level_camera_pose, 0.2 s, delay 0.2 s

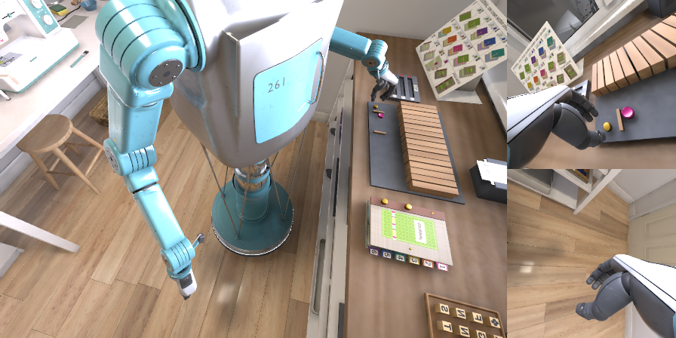R -240 845 122, -49 84 24, 40 46 -79, 40, tips 15 19 125, 21 74 125, 4 75 126. L 521 656 784, 0 100 0, -97 0 -23, 29, tips 15 -25 124, 23 -69 125, 7 -69 125. Base. Camera 1464, 0 84 55, 100 0 0
R440711280451584524540546421040t500500500i500500500m500500500 L630664446500600500403500477029t500500500i500500500m500500500 B500500500

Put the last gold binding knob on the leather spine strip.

R440711281451584524540546421041t500499500i500500501 L631669445500600500403500477029
